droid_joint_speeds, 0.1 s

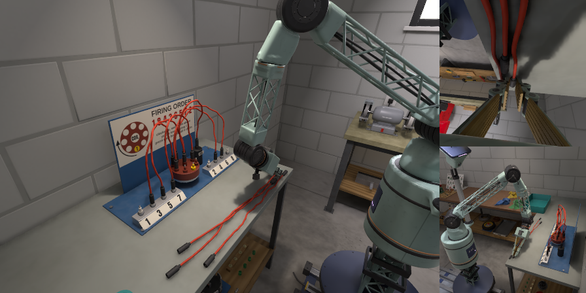R joints -32 55 117 -46 55 -8, 562 102 29, -9 -76 -64, 99 -12 0, 15. Torso joints 143. Base. Camera 249 1042 661, 51 -73 -47, -81 -58 2

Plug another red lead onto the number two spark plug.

[0.10, -0.22, -0.02, 0.09, 0.01, -0.09, 1.00, 0.000, 0.000, 0.000, 0.00]
